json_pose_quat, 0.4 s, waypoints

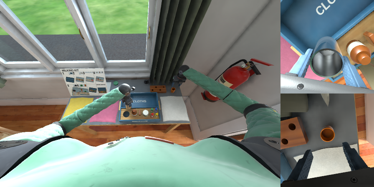R 718 -369 132, 0 1 -100, 2 -100 -1, 63. L 508 108 149, 0 0 -100, -80 -60 -1, 60. Base. Head 0 57. Camera 132 -3 901, 53 0 -84, 0 -100 0
{"right": {"position": [0.718, -0.369, 0.132], "rotation": [0.003, -1.000, -0.008, -0.002], "gripper": 0.063}, "left": {"position": [0.508, 0.108, 0.149], "rotation": [0.003, -0.894, 0.449, 0.000], "gripper": 0.060}, "base": [0.000, 0.000, 0.000], "head": [-0.001, 0.999]}

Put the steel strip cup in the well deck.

{"right": {"rotation": [0.002, -1.000, -0.009, -0.004]}, "left": {"position": [0.443, 0.128, 0.140], "rotation": [-0.002, -0.849, 0.528, 0.001], "gripper": 0.052}, "base": [0.000, 0.000, 0.001], "head": [0.000, 0.999]}
